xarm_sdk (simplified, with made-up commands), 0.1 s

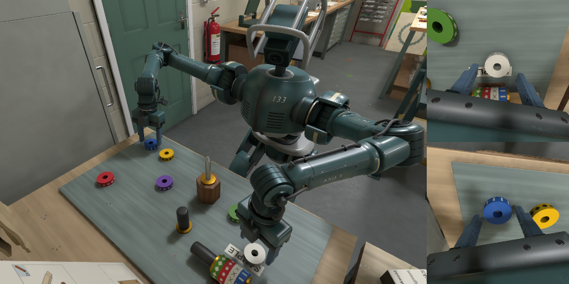R 444 -277 899, 15 6 -99, -40 92 0, 64. L 537 268 924, 1 0 -100, 17 99 0, 70. Base. Camera 820 386 1456, -59 -53 -62, -67 74 0
right.set_servo_cartesian([444.5, -276.6, 899.0, -179.8, 9.6, -156.6])
right.set_gripper_position(494)
left.set_servo_cartesian([537.3, 268.4, 924.1, -179.9, 0.4, 170.2])
left.set_gripper_position(541)
base.move(0.0, 0.0, 0.0)

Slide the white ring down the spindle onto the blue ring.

right.set_servo_cartesian([444.2, -275.6, 886.0, -179.8, 9.7, -156.7])
base.move(-0.2, 0.0, 0.0)
